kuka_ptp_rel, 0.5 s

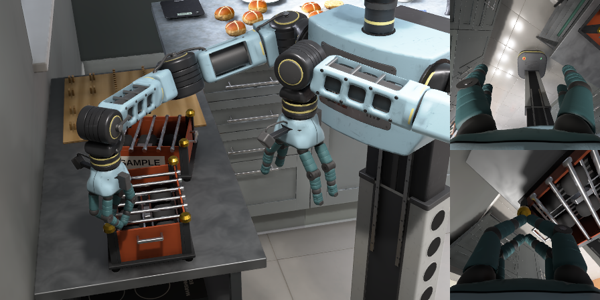R joints 78 24 -68 56 -109 98 12, 608 -202 144, -1 -1 -100, -96 -28 1, 0, tips 19 -4 130, 19 10 131, -19 6 130, -19 -7 130. L joints 111 40 -88 111 -69 98 -16, 397 110 296, 0 0 -100, 0 -100 0, 112, tips 19 66 131, 19 -66 131, -19 -66 131, -19 66 131. Torso joints 792. Base. Camera 1124 804 960, -54 -67 -51, -76 65 -4

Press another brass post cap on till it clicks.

R: PTP_REL {A1 -1.44, A2 -0.65, A3 -0.66, A4 -1.50, A5 -0.52, A6 -2.14, A7 -0.67}
R: GRIP(0.4)
R: SET_thumb({thumb_x 0.1, thumb_y 8.3, thumb_z -4.1})
R: SET_index({index_x 0.0, index_y -12.7, index_z -6.9})
R: SET_middle({middle_x 0.0, middle_y -12.1, middle_z -7.5})
R: SET_ring({ring_x 0.0, ring_y 11.8, ring_z -7.0})
L: PTP_REL {A1 -0.11, A2 -0.21, A3 -0.10, A4 -0.49, A5 -0.10, A6 0.02, A7 -0.30}
